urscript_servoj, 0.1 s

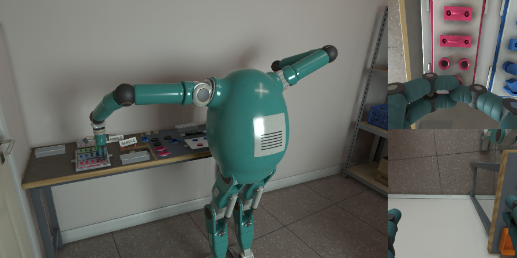R joints 72 127 -71 137 105 -69 -62, 252 -421 221, 0 -1 -100, 0 100 -1, 126, tips 0 -75 146, 12 74 147, -12 74 147. L joints 5 97 -30 78 -73 56 -20, 292 662 31, 1 0 -100, 100 -6 1, 0, tips 0 5 128, 12 -2 129, -12 -2 129. Torso joints 470. Base. Camera -1058 795 722, 83 -41 -38, -44 -90 1
servoj([1.2569, 2.2153, -1.2305, 2.3958, 1.8363, -1.2078, -1.0761]) # right
rq_move(0) # right
set_thumb([0.000, -0.075, 0.146]) # right
set_index([0.012, 0.074, 0.147]) # right
set_middle([-0.012, 0.074, 0.147]) # right
servoj([0.0904, 1.6877, -0.5217, 1.3660, -1.2827, 0.9708, -0.3541]) # left
rq_move(255) # left
set_thumb([0.000, 0.005, 0.128]) # left
set_index([0.012, -0.002, 0.129]) # left
set_middle([-0.012, -0.002, 0.129]) # left
set_torso([0.470])
set_base([0.000, 0.000, 0.0000])

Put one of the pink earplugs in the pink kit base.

servoj([1.2557, 2.2112, -1.2303, 2.3949, 1.8345, -1.2093, -1.0730]) # right
servoj([0.0797, 1.7265, -0.5113, 1.3994, -1.2593, 0.9750, -0.3287]) # left
set_thumb([0.000, 0.001, 0.125]) # left
set_index([0.012, 0.001, 0.127]) # left
set_middle([-0.012, 0.002, 0.127]) # left
set_base([0.000, 0.000, 0.0004])
